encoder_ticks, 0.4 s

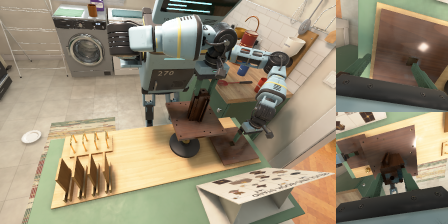R joints 142 11 -89 86 118 -98 78, 439 4 381, 0 0 -100, -1 -100 0, 48. L joints 126 53 -124 100 -86 65 -137, 497 329 72, 0 0 -100, -1 -100 0, 104. Torso joints 437. Base. Camera 880 -309 749, -66 27 -70, 25 96 13
3665,2171,1034,3025,3388,933,2931,48,3485,2648,635,3184,1072,2792,495,104,437,0,0,2048

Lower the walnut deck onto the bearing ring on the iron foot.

3650,2175,1030,3039,3383,944,2937,36,3485,2648,635,3185,1072,2792,496,104,437,0,0,2048
